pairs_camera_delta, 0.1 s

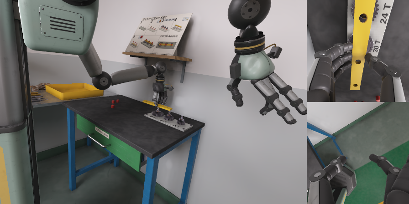R 263 8 426, 28 86 42, 41 28 -87, 50, tips 0 -35 145, 23 102 129, 0 33 147, -23 103 129. L 36 10 1042, -4 94 32, -63 23 -75, 25, tips 0 24 145, 23 -19 146, 0 -19 146, -23 -20 146. Base. Camera 1153, 11 -96 -25

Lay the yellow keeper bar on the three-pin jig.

R: position x=+0 y=+0 z=+0 grip=+1 thumb thumb_x=+0 thumb_y=+0 thumb_z=+0 index index_x=+0 index_y=+1 index_z=+0 middle middle_x=+0 middle_y=+0 middle_z=+0 ring ring_x=+0 ring_y=+0 ring_z=+0 | L: position x=+15 y=+5 z=-12 rotation rx=-0.6 ry=+0.0 rz=+0.0 grip=-15 thumb thumb_x=+0 thumb_y=-11 thumb_z=-3 index index_x=+0 index_y=+6 index_z=-2 middle middle_x=+0 middle_y=+7 middle_z=-2 ring ring_x=+0 ring_y=+4 ring_z=-1 | base forward=+0 left=+0 turn_left=+0.0
